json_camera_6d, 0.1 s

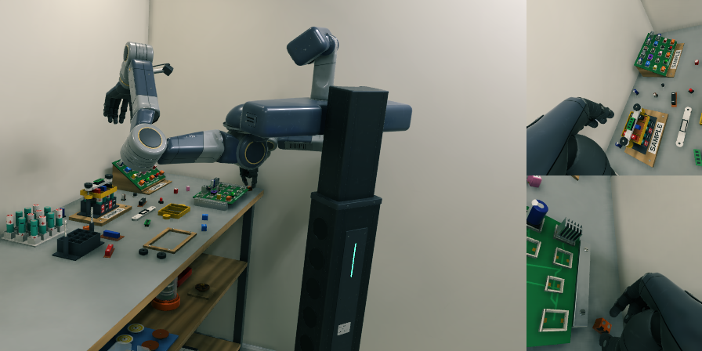R -55 33 2251, 6 92 39, -70 -24 67, 12, tips 14 28 124, 15 66 125, 7 44 74, -10 40 66, -22 39 59. L -403 -154 1666, -8 96 26, 56 26 -79, 96, tips 15 12 123, 21 -106 124, 4 -106 125, -13 -107 122, -28 -104 102. Base. Camera 650, 9 -96 -26
{"right": {"position": [-0.055, 0.033, 2.251], "rotation": [-0.714, 0.308, -0.629, -0.698, -0.242, 0.674], "gripper": 0.012, "thumb": [0.014, 0.028, 0.124], "index": [0.015, 0.066, 0.125], "middle": [0.007, 0.044, 0.074], "ring": [-0.010, 0.040, 0.066], "little": [-0.022, 0.039, 0.059]}, "left": {"position": [-0.403, -0.154, 1.666], "rotation": [0.825, -0.079, 0.560, 0.559, 0.261, -0.787], "gripper": 0.096, "thumb": [0.015, 0.012, 0.123], "index": [0.021, -0.106, 0.124], "middle": [0.004, -0.106, 0.125], "ring": [-0.013, -0.107, 0.122], "little": [-0.028, -0.104, 0.102]}, "base": [0.000, 0.000, 0.000]}

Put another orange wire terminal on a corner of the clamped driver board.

{"right": {"position": [-0.056, 0.039, 2.252], "rotation": [-0.714, 0.307, -0.630, -0.698, -0.241, 0.674], "gripper": 0.013, "thumb": [0.015, 0.027, 0.124], "index": [0.015, 0.066, 0.125], "middle": [0.006, 0.044, 0.074], "ring": [-0.010, 0.040, 0.066], "little": [-0.021, 0.039, 0.060]}, "left": {"position": [-0.403, -0.154, 1.666], "rotation": [0.825, -0.078, 0.560, 0.559, 0.261, -0.787], "gripper": 0.096, "thumb": [0.015, 0.012, 0.123], "index": [0.021, -0.106, 0.124], "middle": [0.004, -0.106, 0.125], "ring": [-0.013, -0.107, 0.122], "little": [-0.028, -0.104, 0.102]}, "base": [0.000, 0.000, 0.000]}
